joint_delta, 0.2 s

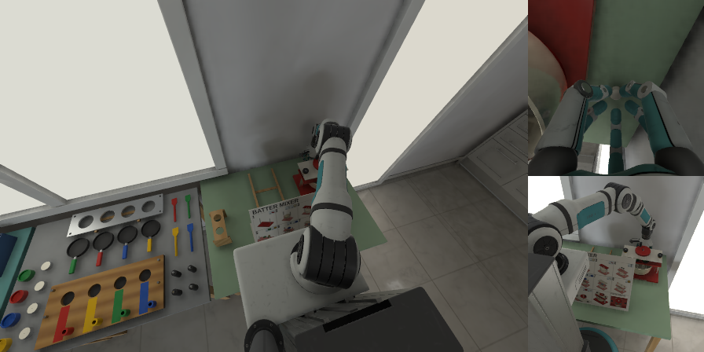R joints 29 81 52 0 47 11, 652 -331 841, 0 0 -100, 76 -64 0, 30, tips 0 -23 147, 21 -7 147, 13 18 147, -13 18 146, -22 -7 146. Torso joints 860. Base. Camera 12 165 1794, 54 -16 -83, -28 -96 0

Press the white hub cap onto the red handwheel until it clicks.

R501523477500500499500t500500500i500500500m500500499r500500500l500500500 B500500500
